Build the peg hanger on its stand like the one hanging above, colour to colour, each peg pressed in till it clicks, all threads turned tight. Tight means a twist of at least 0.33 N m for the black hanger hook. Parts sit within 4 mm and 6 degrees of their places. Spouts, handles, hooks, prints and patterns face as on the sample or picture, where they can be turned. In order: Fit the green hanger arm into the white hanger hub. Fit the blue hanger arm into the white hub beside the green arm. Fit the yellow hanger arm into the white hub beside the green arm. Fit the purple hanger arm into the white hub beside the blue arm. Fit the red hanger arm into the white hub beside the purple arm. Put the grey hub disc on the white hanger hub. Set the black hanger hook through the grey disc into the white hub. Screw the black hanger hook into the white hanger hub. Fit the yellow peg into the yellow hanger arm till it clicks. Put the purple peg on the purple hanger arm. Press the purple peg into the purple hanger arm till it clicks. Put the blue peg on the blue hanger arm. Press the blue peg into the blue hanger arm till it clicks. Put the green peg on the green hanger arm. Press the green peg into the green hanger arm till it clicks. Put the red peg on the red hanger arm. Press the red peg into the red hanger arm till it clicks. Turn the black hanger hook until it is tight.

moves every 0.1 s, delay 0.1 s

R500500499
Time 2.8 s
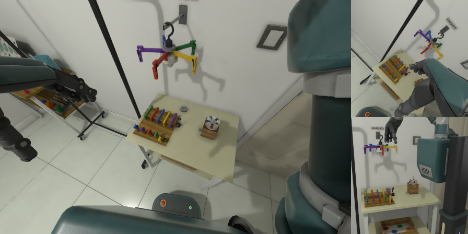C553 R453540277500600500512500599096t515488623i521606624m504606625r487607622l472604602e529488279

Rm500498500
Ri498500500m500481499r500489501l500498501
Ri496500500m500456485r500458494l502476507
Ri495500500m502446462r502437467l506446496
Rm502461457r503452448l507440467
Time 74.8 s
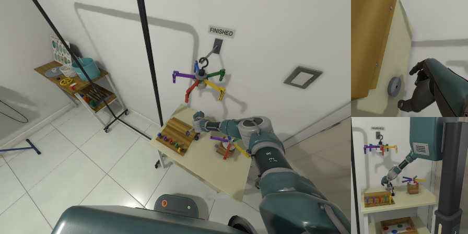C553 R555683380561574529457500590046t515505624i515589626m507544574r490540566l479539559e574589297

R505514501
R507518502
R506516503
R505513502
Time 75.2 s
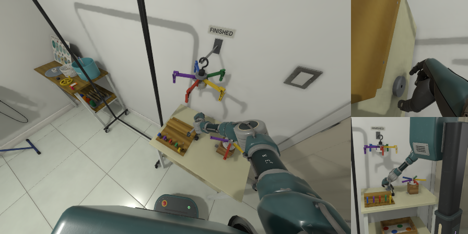C553 R557689382561574529457500591046t515505624i515589626m507544574r490540566l479539559e570594296

R503511500
R503507500
R501504500e495509496
Re498506497
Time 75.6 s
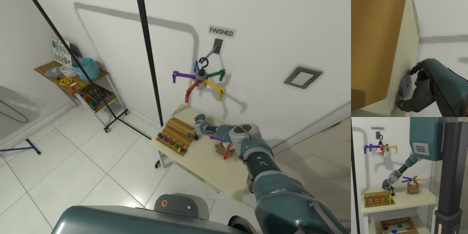C553 R559693382560574529457500590046t515505624i515589626m507544574r490540566l479539559e568598294

hold
hold
Rt500504500i500498500
R499499499t500506500i500496500
Ri500496500
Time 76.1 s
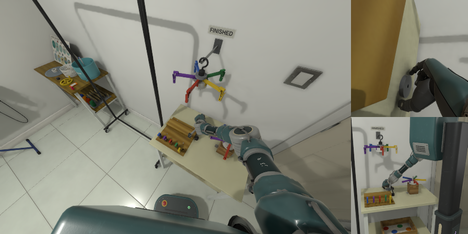C553 R559693382560574529457500591042t515508624i515587626m507544574r490540566l479539559e568598294

Rt500505500i500496500
Rt500504500i500496500
Ri500496500
Rt500503500i500495500
Rt500503500i500495500
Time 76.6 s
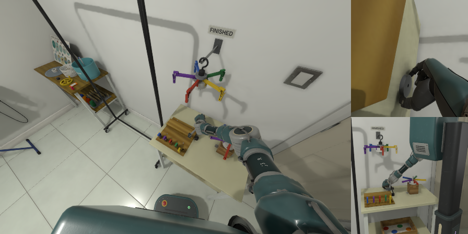C553 R559693382560574529457500591034t515514624i515581626m507544574r490540566l479539559e568598294

Rt500499500i500499500
Rt501504500i501496500r500500499
Rt501510499i501491499m500500497r500500497l500501498
Rt501513499i501487499l501500497
Rm500500497r500500497l501501497
Rt501514498i502486498m500500497r500500497l501501498
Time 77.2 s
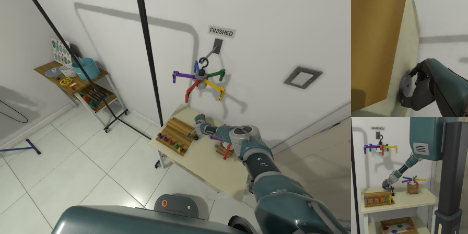C553 R559693382560574529457500591032t515515624i515579626m507544571r490540563l479539557e568598294

Rm500500497l500500498
Rm500500497r500500497l500500498
Ri501487498m500500497l500500498
Rm500500497r500501497l500501498
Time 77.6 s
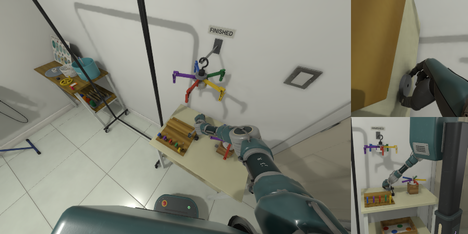C553 R559693382561574529458500591031t515515624i515579625m507544567r491540560l479540554e568598294

R499498499
R499494499m500501497r499501498l500501498
R498488498
R495483496
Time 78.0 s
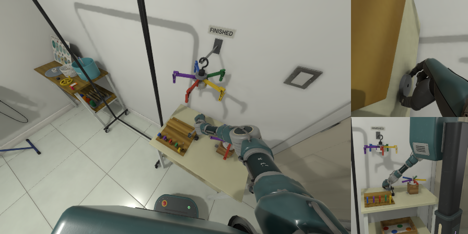C553 R559692382561574529457500591032t515515624i515579625m507544564r490541557l478541552e570597294

R493474489r500501499l500501499
R492463480500501500500
R497457471e538468498
R503457464e540468494
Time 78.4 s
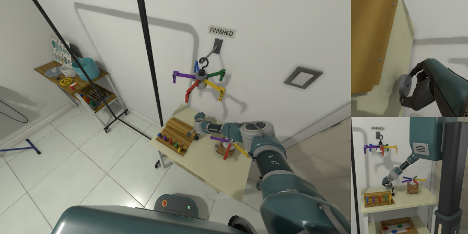C553 R556680377561574529458499591032t515515624i515579625m507545563r490542556l478542551e582587294

R512461461500501500500e541471488
R519465460e541475482
R526468461500502499500
R530471462
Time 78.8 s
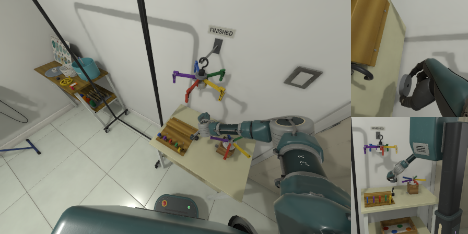C553 R562665362561574529459499591032t515515624i515579625m507545563r490542556l478542551e599576288

R532473462499502500500
R534473463e536477466
R534474463500502500500
R533476462
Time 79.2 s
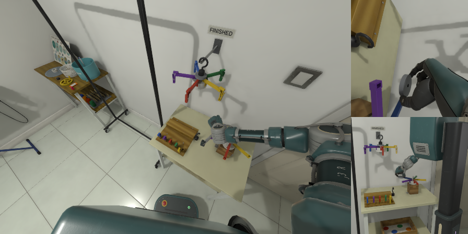C553 R575654347561574527460499592032t515515624i515579625m507545563r490542556l478542551e614567274

R528480460
R521485458499501499500e524494454
R512494464e516500464
R505503477500501499500
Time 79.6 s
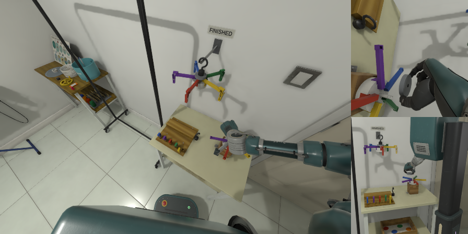C553 R586647331562574526462500592032t515515624i515579625m507545563r490542556l478542551e623564257

R501507490
R499506496
hold
hold
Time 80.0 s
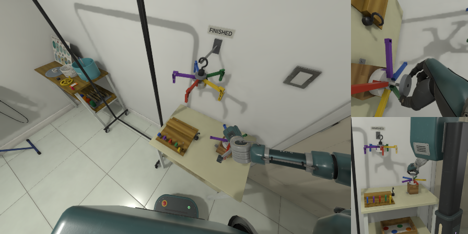C553 R587650327562574526462500593032t515515624i515579625m507545563r490542556l478542551e624566256

hold
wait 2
R499501500
R501502499
R501503498
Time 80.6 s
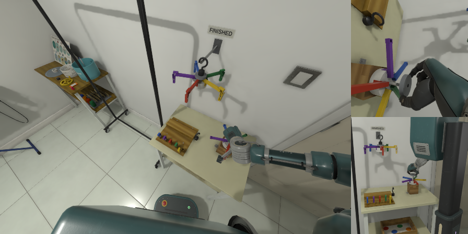C553 R587650327562574526462500593032t515515624i515579625m507545563r490542556l478542551e624566256

R501503498
R499503499
R499503500
R499503500
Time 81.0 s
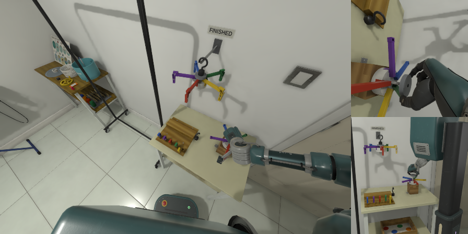C553 R588652327562574526462500593032t515515624i515579625m507545563r490542556l478542551e624566256

R499504499
R499505499
R499505499
R498505499
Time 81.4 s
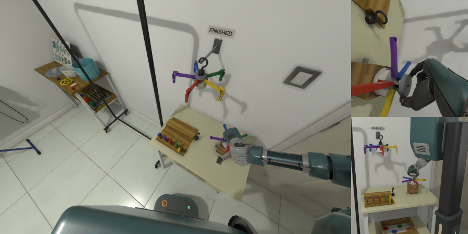C553 R588654327562574526462500593032t515515624i515579625m507545563r490542556l478542551e623568256

R498505499
R499506499
R499506499
R499506499
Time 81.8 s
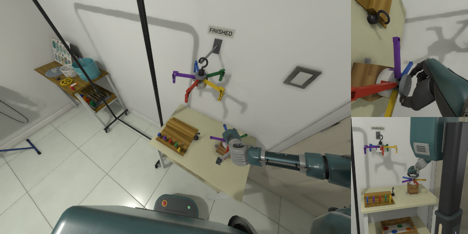C553 R588656327562574526462500593032t515515624i515579625m507545563r490542556l478542551e623569257

R499505499
R499505499
hold
hold
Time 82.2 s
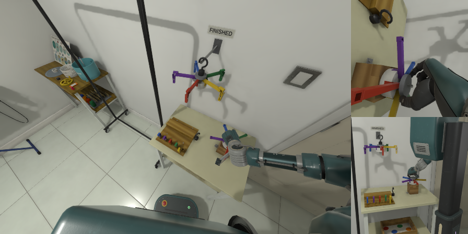C553 R588658327562574526462500593032t515515624i515579625m507545563r490542556l478542551e622570258

hold
Rt500508499i500492499
Rt500501500i500499500
Rt500499500i500501500
Rt500499500i500501500
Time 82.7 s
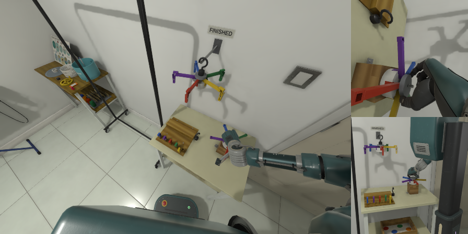C553 R588658327562574526462500593034t515514624i515580625m507545563r490542556l478542551e622570258

Rt500498500i500502500
Rt500498500i500502500
Rt500494500i500505500m500499504r500499502l500499501
Rm500499506r500499506l501498505
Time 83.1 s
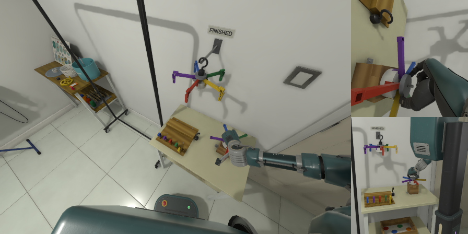C553 R588658327562574526462500593037t515512624i515583625m507545563r490542556l478542551e622570258

Rm500500506r500499505l500498504
Rm500500506l501498504
R499497500t500497500i500502500m500500505r500500502l501498503
R499490500r500500502l501499503
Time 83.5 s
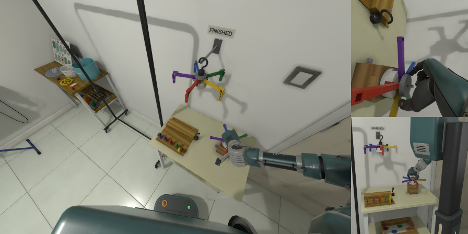C553 R588658327562574526462500593043t515507624i515587625m507544571r490541561l479539556e622570258

R499483500m500500502r500500502
R499477499r500500502e505487493
R499480499r500500502l500500501
R498488499r500500502
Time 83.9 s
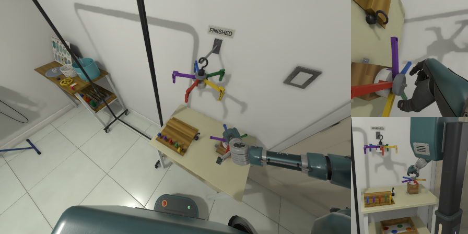C553 R588652327562574526462499593046t515505624i515588625m507544574r490541564l479538558e624566255

Rl500501501
hold
hold
Ri501501500
Rt500496501i502505501m499500510r500499504l500499501
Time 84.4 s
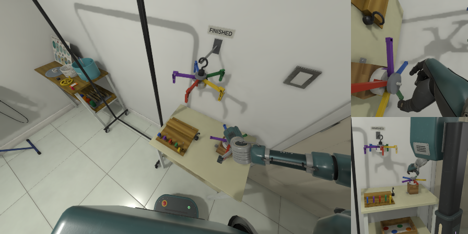C553 R588650327562574526462500593046t515505624i515588625m507544574r490541566l479539559e624566255

Rt500491500i503510500m498512532r499499522l502496511
Rt500487499i505511500m498541547r497523548l500507535
Rt500488498i505512498m499554536r497554549l495539546
Rm500546516r498564528l491566528
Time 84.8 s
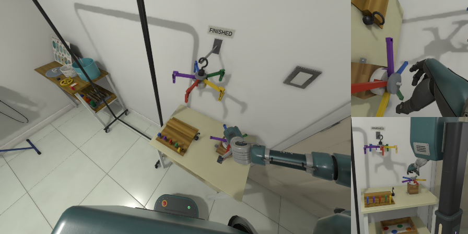C553 R587650327562574526462500593085t515491624i520602625m504580623r488563616l478548598e624566255

Rm500525502r500538506l494550507
Ri500501500m500511500r501518498l498526493
Rr500507499l500509495
Rt500506501i500495501m500499499r500500499l500498501
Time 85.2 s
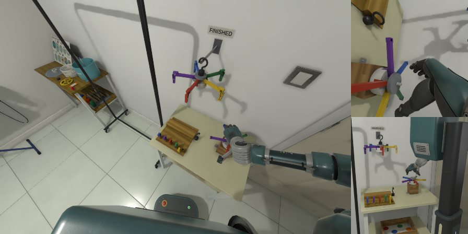C553 R587650327562574526462500593096t515488623i521606624m504606626r488606622l473599605e624566255

R497496501499501501500t500512501i500488501m500492499r500491500l500491504
R493492503499503503500t500515501i500487501m500488500r500488500l500489504
R483492508498507507500t500513500i500488500m500487500r500488500l500489502
R474497511497512510500t500513500i500488500m500487500r500488500l500494500
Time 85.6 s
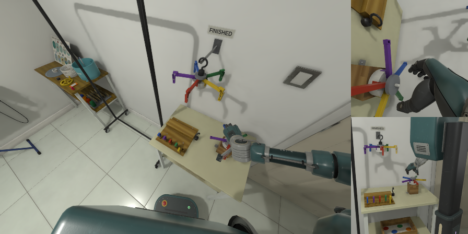C553 R585648328560577522466499594073t515504624i521591625m504593625r488593622l473587609e623565257

R469503514497515512500t500507500i500488500m500488500r500488500l500496500
R469507513497515514500t500506500i500495500m500490500r500495500l500497500e484507529
R471509512498515514500t500504500i500496500m500495500r500495500e485508525
R473508511499515514500t500501500i500499500m500501500
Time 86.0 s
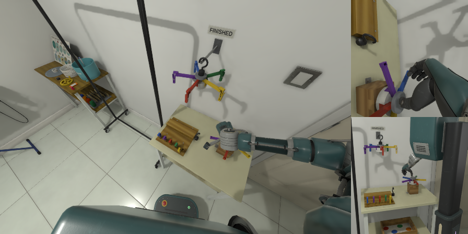C553 R573651333547588507486499599053t515513624i521581625m504580625r488583622l473582609e617568269

R474509510500515514500t501505500i500495500m499500500r500497500
R477508510501515514500t501500500i500499500
R478509510501515514500t500505500i500497500m500497500
R479508510502515514500t500499500i500501500m500498500
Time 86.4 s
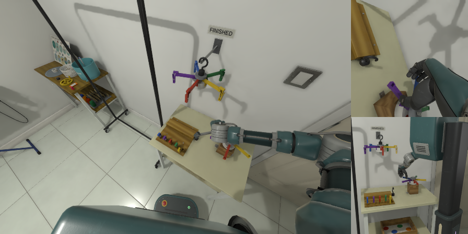C553 R563655337530596499508499600048t516516624i521578625m504580625r488580622l473581609e612574274

R479508510503515513500
R480509509504515513500i500502500
R480509510505514513500e490513506
R481510510505514513500e490513505
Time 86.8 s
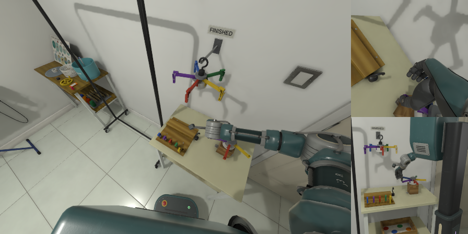C553 R554659341511599499529498596049t515515624i521579625m504579625r488580622l473581609e608580277

R481512510506515513500e489516504
R481514510506515513500
R482517510507514512500
R483519509507513511500
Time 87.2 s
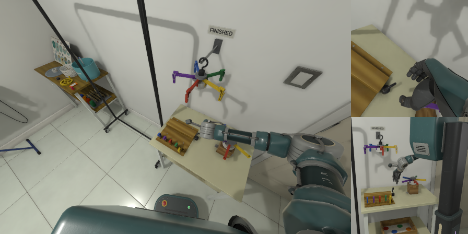C553 R546664346493600507548497588049t515515624i521579625m504579625r488580622l473581609e603587278

R488518506506510508500
R493514503504507505500
R497508500
hold
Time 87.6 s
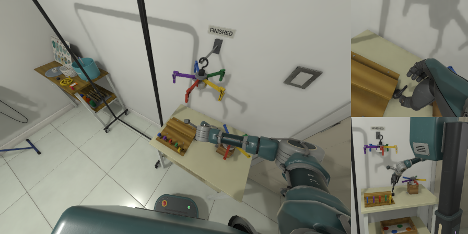C553 R543670348486598514557497582049t515515624i521579625m504579625r488580622l473581609e599593278

hold
R500511499
R500523498501500500500e494508500
R500534498
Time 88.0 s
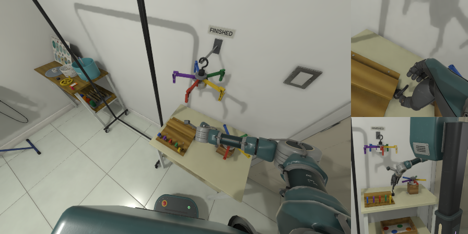C553 R543675348486598514557497582049t515515624i521579625m504579625r488580622l473581609e598595278

R499535499
R499533498
R498526499t500503500i500497500m500498500r500497500l500497500
R498518499t500504500i500498500m500499500
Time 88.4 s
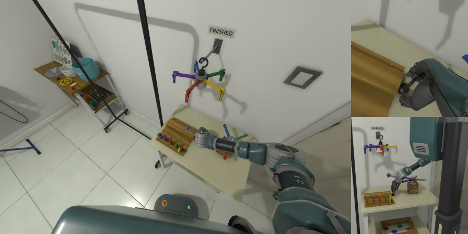C553 R543688348486598514557496582048t515515624i521578625m504579625r488579622l473581609e594601277

R498512500t500509499i500495500m500498500e493504502
R499505500t500501500i500499500m501500500
Rm500498500
R499500499m500499500
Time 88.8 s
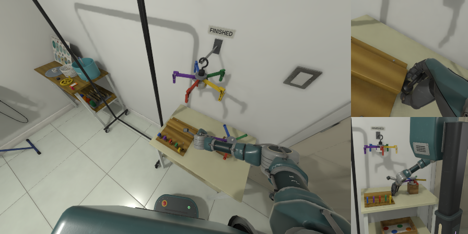C553 R543691348486598515557496582042t515519624i521576625m504577625r488577622l473579609e592602277

Rt500504500i500495500m500495500r500495500l500495500
hold
R499499499i500494500m500495500r500495500l500495500
Rt500504500i500495500m500496500r500495500l500495500
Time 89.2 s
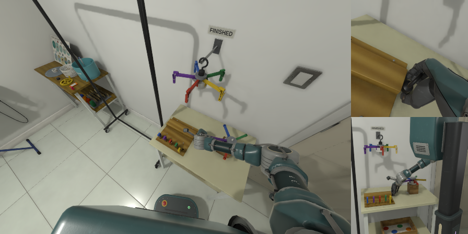C553 R543692348486598515557496582034t515523624i521571626m504572625r488572622l473573609e592603277

Ri500494500m500496500r500495500l500495500
Rt500503500i500494500m500496500r500495500l500495500
Rt500504500i500494500m500496500r500495500l500495500
Rt500499500i500499500m500496500r500495500l500495500
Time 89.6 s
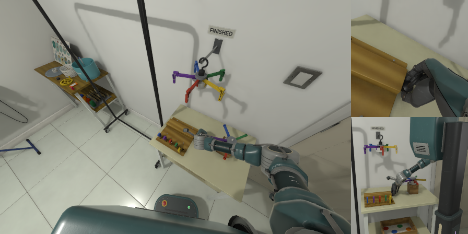C553 R543692348486598515557496582025t515525624i521564626m504567625r488566622l472567609e592602277

Rm500496500r500495500l500495500
Rm500496500r500495500l500495500
Rm500495500r500495500l500495500
Rt500503500i500498500m500501500r500497500l500498500
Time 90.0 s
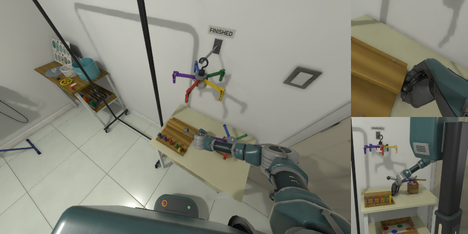C553 R543691348486598515557496582025t515523625i521564626m504562625r488559622l472560609e592602277

Rt500509499i500495499m500500499
Rt500510498
Rm500498499
Rt501508498i499494498m500497499
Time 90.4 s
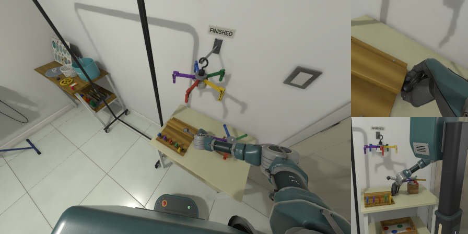C553 R543691348486598515557496582022t515527624i521564626m504564625r488558622l472560609e592602277

Rt501509498i499493498m500496499
Rt501510498
Rt501512497i500491497m500495498r500499500l500499500
R499499499t501513497
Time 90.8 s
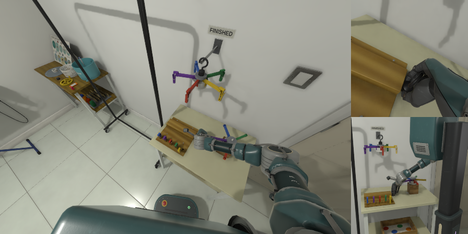C553 R543692348486598515557496582021t515527624i521563626m504563625r488558622l472560609e592602277

R499494499r500499500
R500487499t501514497m501495499
R500476499i499491498
R500470499
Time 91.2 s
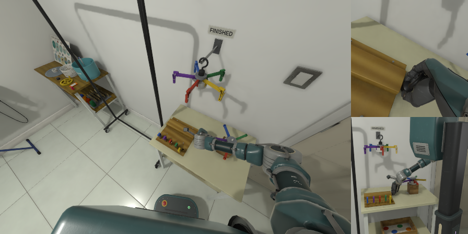C553 R543687348486598515557496582021t515527624i522563625m504563625r488557622l472559609e594601277

R500470500t501514496i499490497m500494498e512485502
R501473499e510485503
R504465498500501499500t501515496e514483500
R509455495e520478496
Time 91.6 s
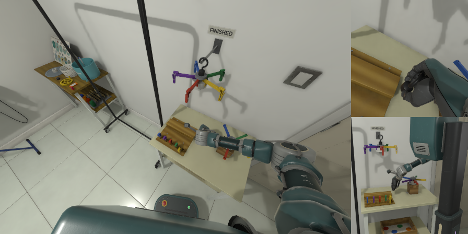C553 R544674348486598515558496582020t515527624i521562626m504562625r488557622l472559609e599594277

R517451491500503500500t501517496i499490497e526474491
R525454487500504500500e528474485
R532461483500505500500t501517495e529475478
R537466481500505500500i499489496m501494497
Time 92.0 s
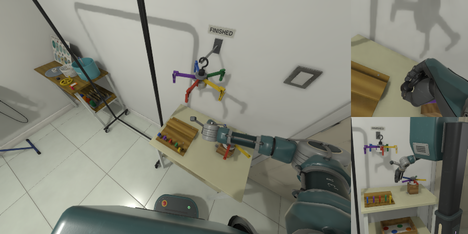C553 R553656343487598516562495579020t515527624i521563626m504563626r488557622l472559609e610584271

R542473479499506500500
R544477478499506500500
R545481478499506500500
R545484477500507500500e521477463
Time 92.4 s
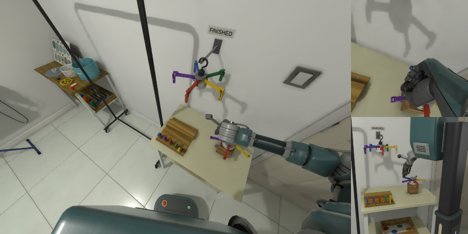C553 R571647335488598516568496573020t515527624i521562625m504563625r488557622l472559609e621576257

R544491478500507499500
R539499479500507499500
R526507486499505500500
R512510493
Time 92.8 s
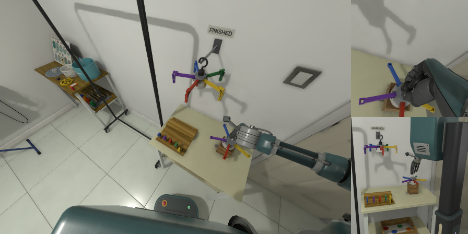C553 R587645328490598517574496567020t515527624i521562625m504563625r488557622l472559609e626569246

R502508498
R499504499500500499500
hold
hold
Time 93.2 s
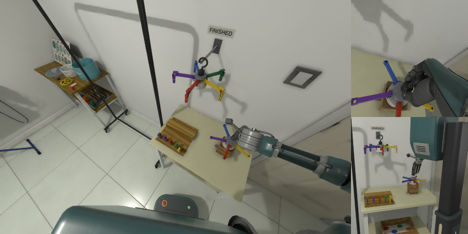C553 R588648327490598516575496567020t515527624i521562625m504563625r488557622l472559609e626570245

hold
R500500499501499501500
R500502500503497501500
R501503499503496501500
R499503499
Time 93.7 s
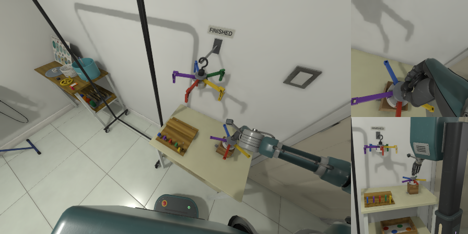C553 R588648327489598518573496568020t515527624i521562625m504563625r488557622l472559609e626570244

R499502499
R498502500
R499503499
R499504499
